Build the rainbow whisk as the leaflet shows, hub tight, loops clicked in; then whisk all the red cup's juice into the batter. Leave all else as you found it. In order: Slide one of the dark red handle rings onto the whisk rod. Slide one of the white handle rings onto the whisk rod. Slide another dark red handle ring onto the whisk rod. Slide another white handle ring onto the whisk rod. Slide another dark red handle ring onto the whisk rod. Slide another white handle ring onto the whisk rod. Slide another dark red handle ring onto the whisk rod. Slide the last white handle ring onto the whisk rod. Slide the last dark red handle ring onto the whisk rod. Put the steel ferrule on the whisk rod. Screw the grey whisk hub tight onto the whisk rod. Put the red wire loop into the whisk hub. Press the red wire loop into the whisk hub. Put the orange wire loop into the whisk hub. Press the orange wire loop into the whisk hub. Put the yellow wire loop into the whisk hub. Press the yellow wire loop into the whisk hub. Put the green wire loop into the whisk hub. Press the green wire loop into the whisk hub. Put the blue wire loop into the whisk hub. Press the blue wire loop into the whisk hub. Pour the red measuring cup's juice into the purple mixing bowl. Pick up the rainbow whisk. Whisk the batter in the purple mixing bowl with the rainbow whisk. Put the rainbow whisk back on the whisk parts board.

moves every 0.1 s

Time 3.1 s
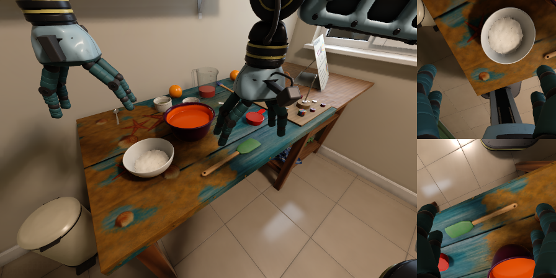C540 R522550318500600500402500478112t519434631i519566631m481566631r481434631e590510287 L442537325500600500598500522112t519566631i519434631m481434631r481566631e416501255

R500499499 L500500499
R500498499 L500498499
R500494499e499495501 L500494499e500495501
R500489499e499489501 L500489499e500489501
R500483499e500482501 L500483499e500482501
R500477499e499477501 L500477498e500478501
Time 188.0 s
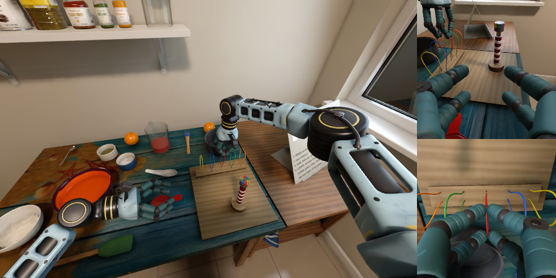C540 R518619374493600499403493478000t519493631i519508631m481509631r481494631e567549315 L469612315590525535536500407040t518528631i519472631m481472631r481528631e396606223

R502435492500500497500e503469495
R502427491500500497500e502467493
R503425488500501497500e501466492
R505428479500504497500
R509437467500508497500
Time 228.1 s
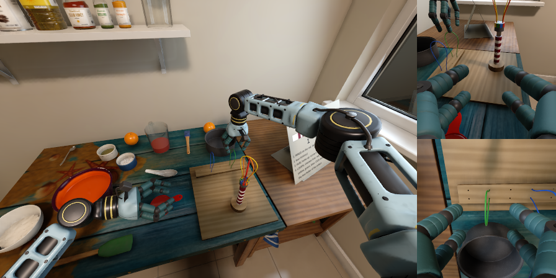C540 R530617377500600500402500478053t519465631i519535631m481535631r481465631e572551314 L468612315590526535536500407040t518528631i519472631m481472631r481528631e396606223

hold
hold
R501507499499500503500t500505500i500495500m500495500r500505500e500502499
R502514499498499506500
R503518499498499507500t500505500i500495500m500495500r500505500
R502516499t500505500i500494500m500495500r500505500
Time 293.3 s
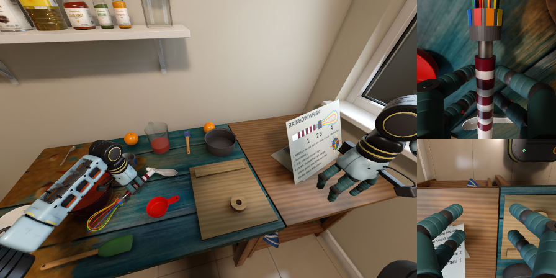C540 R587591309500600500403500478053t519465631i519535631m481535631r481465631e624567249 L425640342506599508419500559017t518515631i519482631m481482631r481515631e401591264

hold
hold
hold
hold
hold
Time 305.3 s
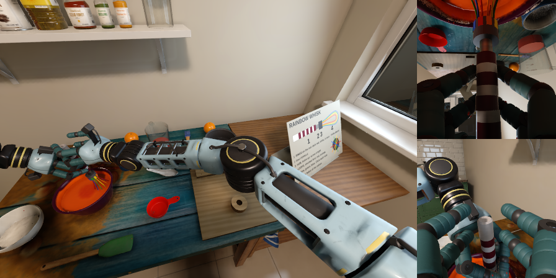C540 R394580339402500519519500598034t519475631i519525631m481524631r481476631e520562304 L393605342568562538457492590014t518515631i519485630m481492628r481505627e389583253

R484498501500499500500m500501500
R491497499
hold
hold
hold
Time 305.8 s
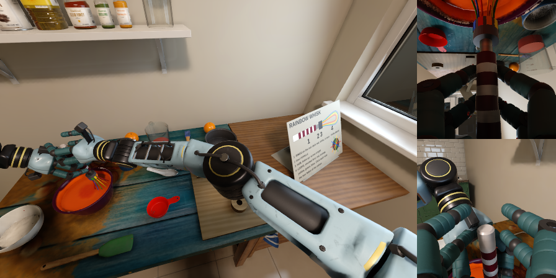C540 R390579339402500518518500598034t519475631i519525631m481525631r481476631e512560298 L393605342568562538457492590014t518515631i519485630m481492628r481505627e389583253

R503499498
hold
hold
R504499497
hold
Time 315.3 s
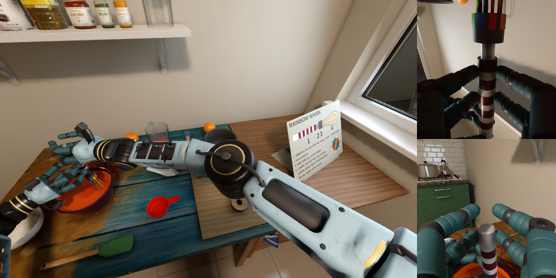C540 R390579339402500518518500598013t519485631i519514631m481516632r481484631e513560299 L388605339553494585415501553015t518516629i519485629m481484630r481515629e407613232

Lt500495498i500508497m500509497r500492497
Rm500469483 L502499500t500501500i500499500m500499500r500501500
Rr500530484 Lt500501500i500498500m500498500r500502500
Rm500468483 Lr500501500
hold
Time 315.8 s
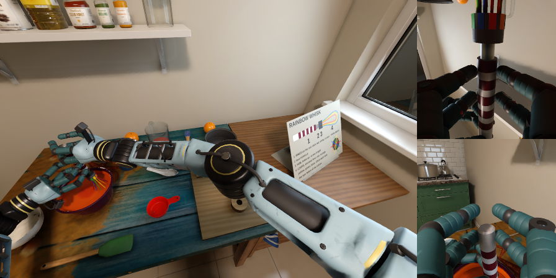C540 R390579339402500518518500598013t519485631i519514631m481516632r481484631e513560299 L389605339553494585415501553020t518518630i519482629m481481630r481518630e407613232

Rr500530483
Rm500468482 Li500501500m500501500
Rm500467482
Rr500531483 Li500502500
Lt500503500i500499500m500498500r500503500
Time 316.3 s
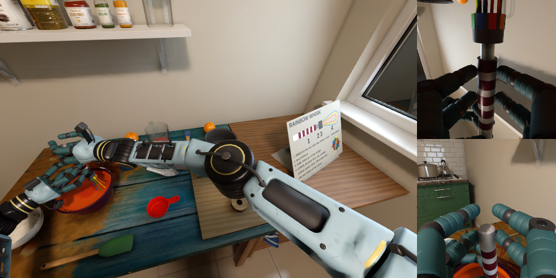C540 R390579339402500518518500598013t519485631i519514631m481516632r481484631e513560299 L389605339553494585415501553020t518519630i519482630m481481630r481518630e407613232

Rm500467481 Li500498500
Rm500466481r500531482 Lt500503500
Li500497500m500497500r500502500
L502498499t500502501i500496501r500503501
Rr500532482 Lt500502501i500496501m500497500r500503501
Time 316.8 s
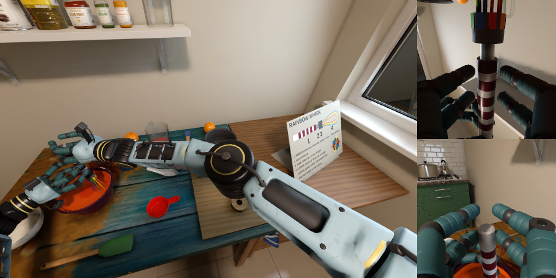C540 R390579339402500518518500598013t519485631i519514631m481516632r481484631e513560299 L389605339553494585415501553028t518523630i519479630m481477630r481522630e407613232

Rm500466480 Lt500502501i500496501m500498501r500503501
Lm500498501
Rm500465480r500532481
Lt500501500r500501500
hold
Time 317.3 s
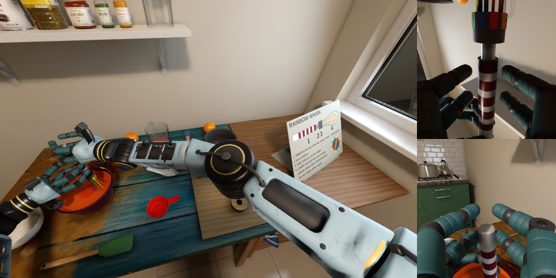C540 R390579339402500518518500598013t519485631i519514631m481516631r481484631e513560299 L389605339553494585415501553033t518524631i519476631m481475631r481524631e407613232

Rm500465479r500533481
hold
Rm500464479 Lt500496500i500504500m500505499r500496500
Rr500533480 Lm500505499
Lt500496500i500504500m500505500r500496500
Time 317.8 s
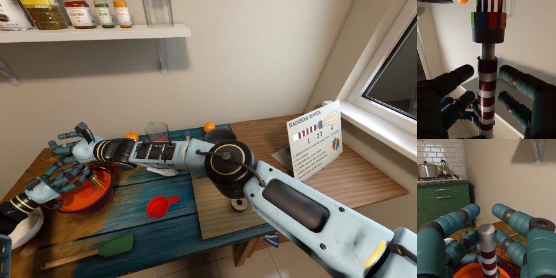C540 R390579339402500518518500598013t519485631i519514631m481516631r481484631e513560299 L389605339553494585415501553027t518521631i519479631m481479631r481522631e407613232

Rm500464478 Lt500496500i500504500m500504500r500496500
Rr500534480 L501498499t500496500i500504500m500504500r500496500
Lt500496500i500504500m500504500r500496500
Rm500463478 Lt500498500i500504500m500499500r500496500
Rr500534479 L501499499t500501500i500499500m500499500r500496500
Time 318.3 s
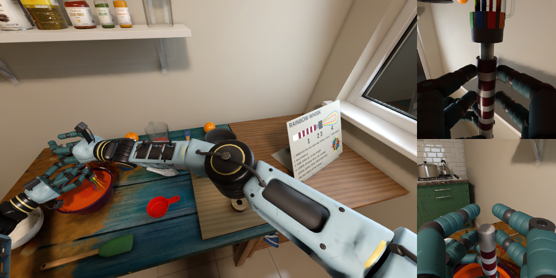C540 R390579339402500518518500598013t519485631i519514631m481516631r481484631e513560299 L389605339553494585415501553020t518518631i519482631m481481631r481517631e407613232

Lt500498499i500503499m500505499r500497499
Lt500494498i500509497m500510497r500493497
Lt500492498i500512496m500513496r500489496
Rm500463477r500535479 Lt500493498
hold
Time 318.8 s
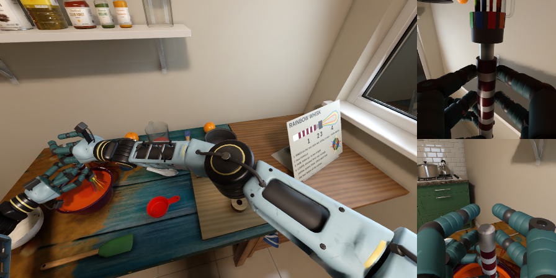C540 R390579339402500518518500598013t519485631i519514631m481516631r481484631e513560299 L389605339553494585415501553017t518517631i519483631m481483631r481516631e407613232

hold
Rr500535478 Lt500489496i500517493m500518493r500483493
Lt500482492i500527487m500528486r500473486
Lt500480491i500529485m500530484r500471484
Lt500481491
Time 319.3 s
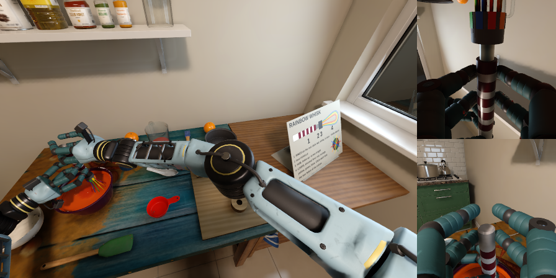C540 R390579339402500518518500598013t519485631i519514631m481516631r481484631e513560299 L389605339553494585415501553015t518516630i519485630m481484631r481515630e407613232

hold
Rr500536478
hold
hold
hold
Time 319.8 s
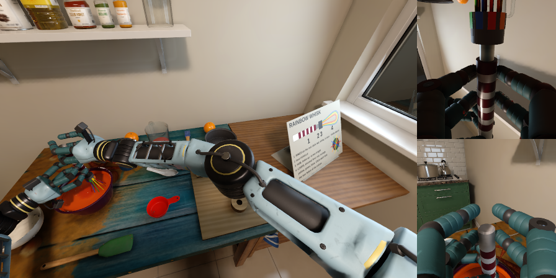C540 R390579339402500518518500598013t519485631i519514631m481516631r481484631e513560299 L389605339553494585415501553015t518516630i519485630m481484631r481515630e407612232

Lt500490496i500516493m500517493r500484493
Lt500499500i500502500m500502500r500498500
Lt500502500i500498500m500498500r500502500
Rr500536477 Lt500503500i500496500m500496500r500504500
Lt500505500i500494500m500495500r500506500
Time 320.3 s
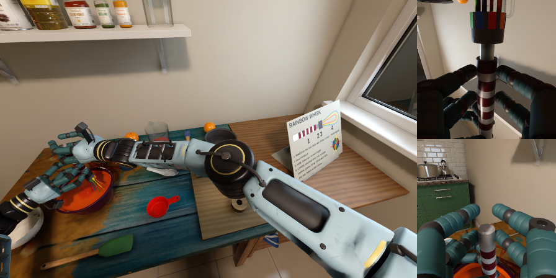C540 R390579339402500518518500598013t519485631i519514631m481516631r481484631e513560299 L389605339553494585415501553022t518519630i519481631m481480631r481518631e407612232

Lt500506500i500494500m500495500r500507500
Lt500504501r500505500
Li500498500
hold
hold
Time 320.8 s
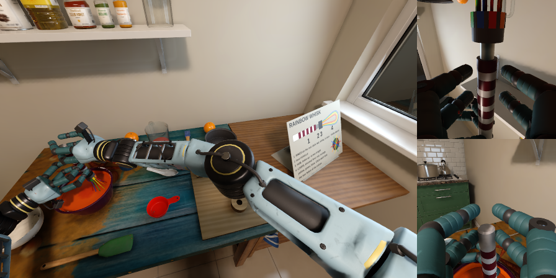C540 R390579339402500518518500598013t519485631i519514631m481516631r481484631e513560299 L389605339553494585415501553031t518524631i519476631m481476631r481524631e407613232

L501499498
L501499497
L500499496
hold
hold
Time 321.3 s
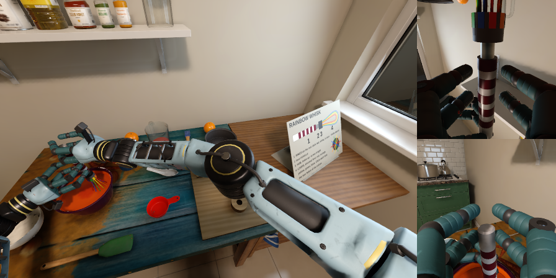C540 R390579339402500518518500598013t519485631i519514631m481516631r481484631e513560299 L388605338553494585415501553031t518524631i519476631m481476631r481524631e407613231

hold
L472502451e497500478
L447505411e497501467
L451504415e498501473
L475502453
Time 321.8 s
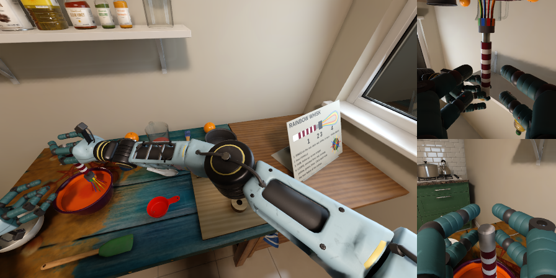C540 R390579339402501518518500598013t519485631i519514631m481516631r481484631e513560300 L374607315552494585415501552031t518524631i519476631m481476631r481524631e407613223

hold
hold
hold
hold
hold
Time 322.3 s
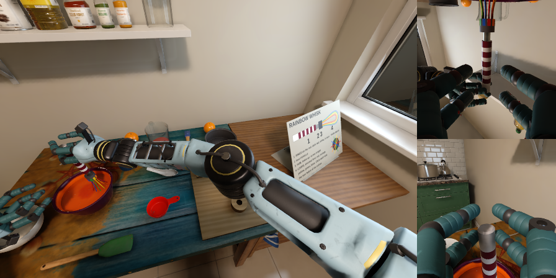C540 R390579339402500518518500598013t519485631i519514631m481516631r481484631e513560299 L373607314553494585415501553031t518524631i519476631m481476631r481524631e407613222

hold
hold
hold
hold
hold
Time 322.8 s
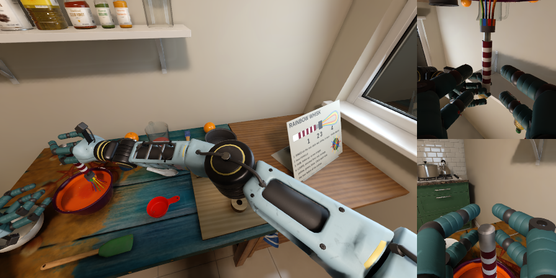C540 R390579339402500518518500598013t519485631i519514631m481516631r481484631e513560299 L373607314553494585415501553031t518524631i519476631m481476631r481524631e406613222

hold
hold
Lt500495500i500504500m500505500r500496500
hold
Lt500495500i500504500m500505500r500496500
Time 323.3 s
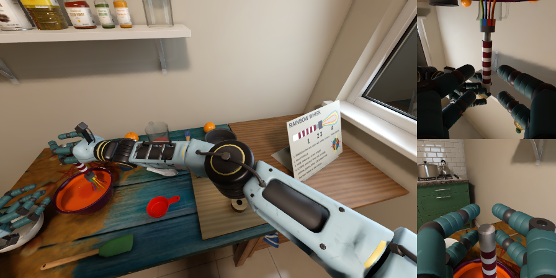C540 R390579339402500518518500598013t519485631i519514631m481516631r481484631e513560299 L373607314553494585415501553024t518520631i519479631m481480631r481521631e406613222

Lt500495500i500504500m500505500r500496500
Lt500495500i500504500m500505500r500496500
Lt500495500i500504500m500505500r500496500
Lt500495500i500504500m500505500r500496500
Lt500495500i500504500m500505500r500496500
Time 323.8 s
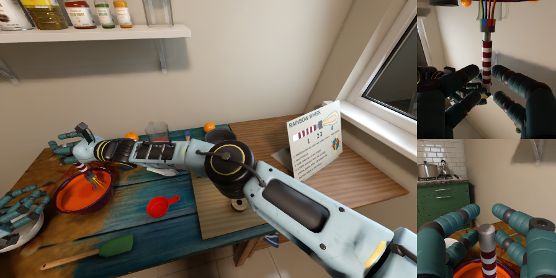C540 R390579339402500518518500598013t519485631i519514631m481516631r481484631e513560299 L373607314553494585415501553011t518512631i519485631m481486631r481516631e407613222

Lt500495500i500504500m500505500r500496500
Lt500494500i500504500m500505500r500496500
Lt500494500i500504500m500505500r500496500
Li500504500m500505500r500496500
Li500504500m500505500r500496500
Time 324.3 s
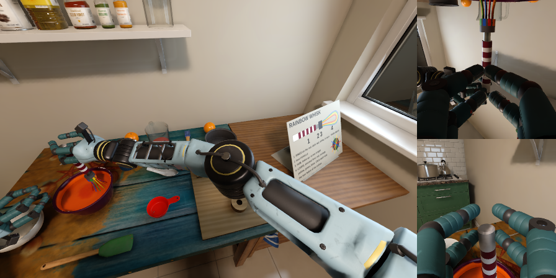C540 R390579339402500518518500598013t519485631i519514631m481516631r481484631e513560299 L373607314553494585415501553000t518505631i519490631m481493631r481510631e407613222

Li500504500r500496500
Li500502500m500502500r500496500
Li500499500r500495501
Lt500497499i500503499m500504499r500498499
Lt500494497i500509496m500509496r500493496
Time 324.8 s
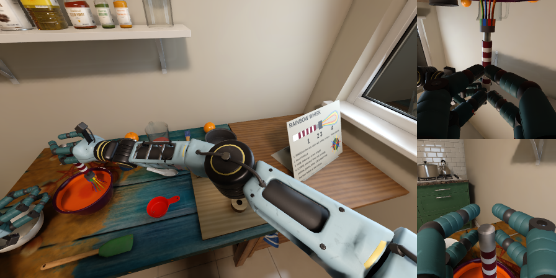C540 R390579339402500518518500598013t519485631i519514631m481516631r481484631e513560299 L373607314553494585415501553000t518504631i519491631m481495632r481508632e407613222

Lt500493496i500512495m500512494r500490494
Lt500497498i500506498m500506497r500496498
hold
L503498502t500504500i500499499m500498499r500502499
L505498506t500515501i500489500m500486500r500511500
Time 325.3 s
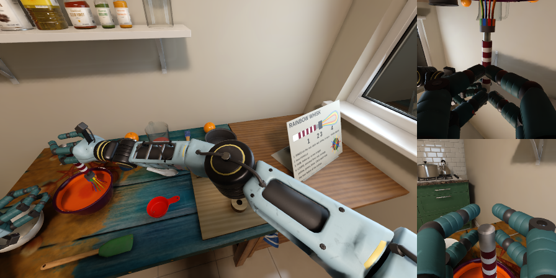C540 R390579339402500518518500598013t519485631i519514631m481516631r481484631e513560299 L373607314553494585415501553000t518506631i519491631m481494631r481509631e407613222

L509498512t500521500i500483500m500479500r500517500
L512498516t500518500i500484500m500481500r500516500
L514497520t500509500i500490500r500510500
L515497522t500503500m500495500r500504500
L516497522
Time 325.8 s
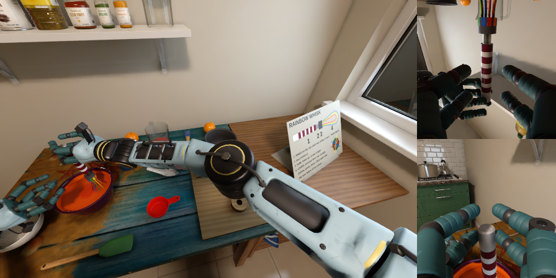C540 R390579339402500518518500598013t519485631i519514631m481516631r481484631e513560299 L378606323553494585415501553035t518526631i519474631m481474631r481526631e408614226

L514497520
L513497517
L511498515
L510498513
L508498511
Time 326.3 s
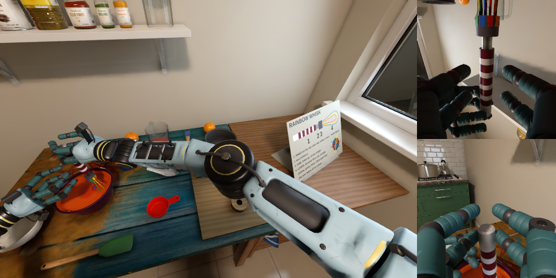C540 R390579339402500518518500598013t519485631i519514631m481516631r481484631e513560299 L383605330553494585415501553036t518526631i519474631m481474631r481526631e409614231

L507498508
L507498508
L507498508
L508498510
L509498510
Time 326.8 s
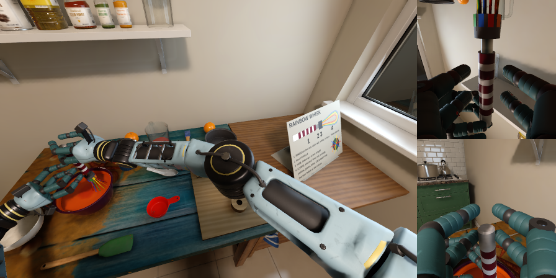C540 R390579339402500518518500598013t519485631i519514631m481516631r481484631e513560299 L385605334553494585415501553036t518526631i519474631m481474631r481526631e410614233

L509498510
L508498509
L506498508
L505499505
L503499503
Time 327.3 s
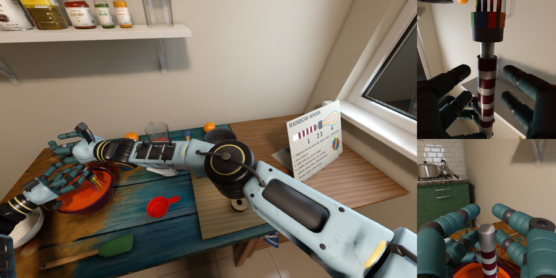C540 R390579339402500518518500598013t519485631i519514631m481516631r481484631e513560299 L388605339553494585415501553036t518526631i519474631m481474631r481526631e411614235

hold
hold
hold
Lt500495500i500505500m500505500r500495500
hold
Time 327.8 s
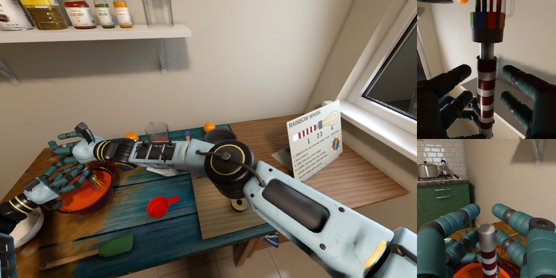C540 R390579339402500518518500598013t519485631i519514631m481516631r481484631e513560299 L388605339553494585415501553031t518524631i519476631m481476631r481524631e411614236

Lt500495500i500505500m500505500
Lt500495500i500505500m500505500r500495500
L502499499t500495500i500505500m500505500r500495500
Lt500495500i500505500m500505500
Lt500499500i500505500m500501500r500495500
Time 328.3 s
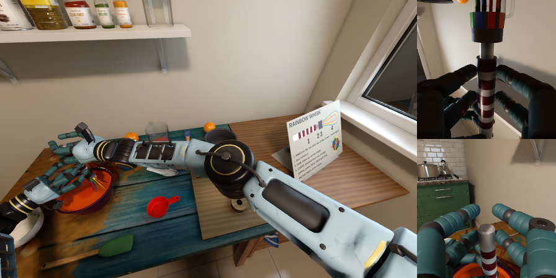C540 R390579339402500518518500598013t519485631i519514631m481516631r481484631e513560299 L388605339553494585415501553019t518518632i519482631m481481632r481518631e411614236

Li500500499r500495500
Lt500496499i500504499m500505498r500497499
Lt500492497i500509497m500511496r500493497
Lt500491497i500513496m500514495r500489496
hold
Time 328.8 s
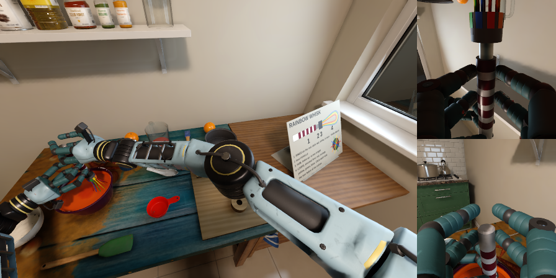C540 R390579339402500518518500598013t519485631i519514631m481516631r481484631e513560299 L388605339553494585415501553017t518516631i519483631m481482631r481516631e411614236

Lr500490496
hold
hold
Lt500487495i500520492m500521492r500482493
Lt500480491i500529485m500530485r500473486
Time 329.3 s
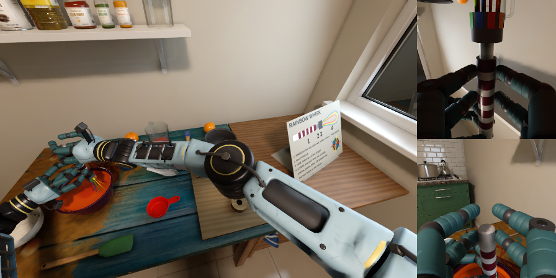C540 R390579339402500518518500598013t519485631i519514631m481516631r481484631e513560299 L388605339553494585415501553016t518516631i519484631m481483631r481515631e411614236

Lt500479490i500531483m500532483r500471484
hold
hold
hold
Rt500489500i500512500m500474483r500526483
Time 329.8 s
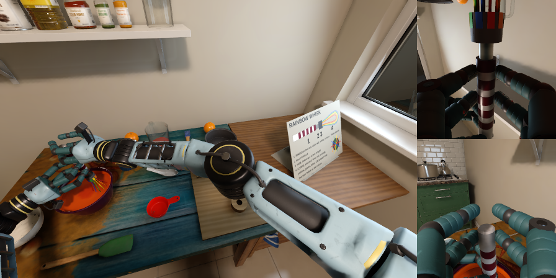C540 R390579339402500518518500598013t519485631i519515631m481516631r481484631e513560299 L388605339553494585415501553015t518515630i519484631m481483631r481515630e411614236

Rm500476484r500524484
Rm500478485r500522485
Rm500480487r500521487
Rm500481489r500519489
Rm500483491r500518490
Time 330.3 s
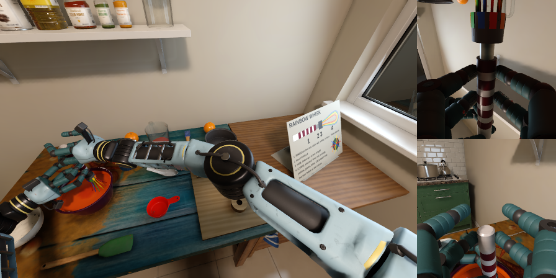C540 R390579339402500518518500598035t519474631i519526631m481516628r481483628e513560299 L389605339553494585415500553015t518515630i519484631m481483631r481514630e411614236

Rm500484492r500516491
Rm500486494r500515493
Rm500488495r500514494
Rm500489496r500512495
Rm500491497r500511496
